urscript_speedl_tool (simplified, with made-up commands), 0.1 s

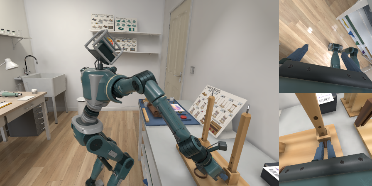R 345 455 443, 74 67 7, 10 -1 -99, 12. L -264 379 1448, 0 100 0, 65 0 -76, 110. Base. Camera 514, 1 28 96, 100 -3 0

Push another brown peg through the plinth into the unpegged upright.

right: speedl(in_tool([-0.002, -0.003, -0.017, 0.00, 0.00, 0.00]), a=5)
right: rq_move(185)
left: speedl(in_tool([0.000, 0.000, 0.000, 0.00, 0.00, 0.00]), a=5)
left: rq_move(0)
set_base([0.000, 0.000, 0.00])
